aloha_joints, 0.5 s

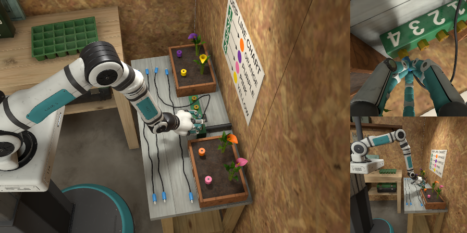R joints -24 63 104 -7 -36 2, 650 280 97, 66 37 -65, 57 32 76, 13, tips 0 -10 146, 10 -1 146, 9 14 148, -8 14 148, -10 -1 146. Torso joints 871. Base. Camera 573 -483 1342, -1 54 -84, 100 0 -2
[-0.415, 1.094, 1.811, -0.118, -0.624, 0.033, 0.08, 0.000, -0.010, 0.146, 0.010, -0.001, 0.146, 0.009, 0.014, 0.148, -0.008, 0.014, 0.148, -0.010, -0.001, 0.146, 0.871, 0.000, 0.000, 0.000]

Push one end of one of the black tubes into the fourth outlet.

[-0.416, 1.084, 1.817, -0.121, -0.602, 0.036, 0.13, 0.000, -0.022, 0.146, 0.022, -0.007, 0.146, 0.011, 0.015, 0.145, -0.012, 0.014, 0.145, -0.021, -0.007, 0.146, 0.870, 0.000, 0.000, 0.000]
